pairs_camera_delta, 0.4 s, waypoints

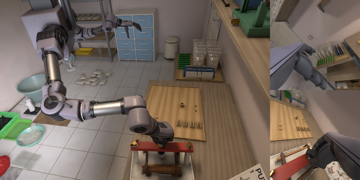R 116 219 787, 9 79 60, 87 -35 34, 25, tips 15 25 124, 22 65 126, 5 66 125, -11 40 66, -27 38 60. L -6 -471 1484, 50 65 57, -86 47 21, 96, tips 15 12 123, 26 -105 124, 5 -106 125, -16 -106 122, -40 -102 103. Base. Camera 872, -8 -79 -61

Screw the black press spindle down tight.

R: position x=-1 y=+0 z=+0 grip=-25 thumb thumb_x=+2 thumb_y=+24 thumb_z=-7 index index_x=-1 index_y=-10 index_z=-4 middle middle_x=+0 middle_y=-13 middle_z=-4 ring ring_x=+0 ring_y=+0 ring_z=-2 little little_x=+0 little_y=+0 little_z=-2 | L: position x=+0 y=+0 z=+0 thumb thumb_x=+0 thumb_y=+0 thumb_z=+0 | base forward=+0 left=+0 turn_left=+0.0
